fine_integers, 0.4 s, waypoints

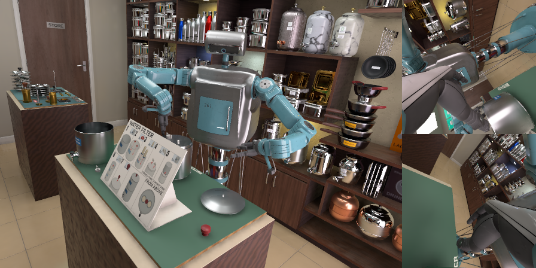R 335 -185 178, -5 5 -100, -87 -49 2, 26, tips 15 18 124, 15 76 125, 6 43 74. L 393 238 195, 14 -92 -37, 99 14 3, 71, tips 16 12 123, 15 -105 124, 6 -44 74. Base. Camera 1392 563 632, -84 -42 -34, -47 88 7
33548,-18503,17760,-27001,15786,1091,2633,1510,1810,12396,1498,7570,12496,637,4317,7374,39267,23839,19511,13739,15462,-8930,7083,1555,1171,12281,1550,-10467,12409,564,-4357,7421,0,0,0

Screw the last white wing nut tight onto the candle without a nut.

37139,-22968,15938,-30709,7308,1161,2633,1489,1774,12391,1534,7596,12494,638,4325,7356,39243,23852,19483,13739,15461,-8936,7107,1480,1140,12298,1543,-10530,12426,561,-4363,7424,2,2,1
